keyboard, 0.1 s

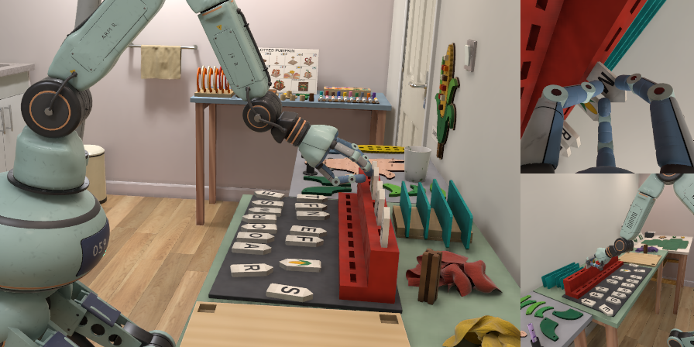R 229 330 1191, 87 48 -12, 48 -88 1, 21, tips 0 -14 144, 19 8 147, -19 6 146. Base. Camera 1204, 1 27 96, 100 -2 0

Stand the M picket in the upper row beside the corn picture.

> r1 x3 thumb 0 -5 1 index 5 3 1 middle -4 2 2
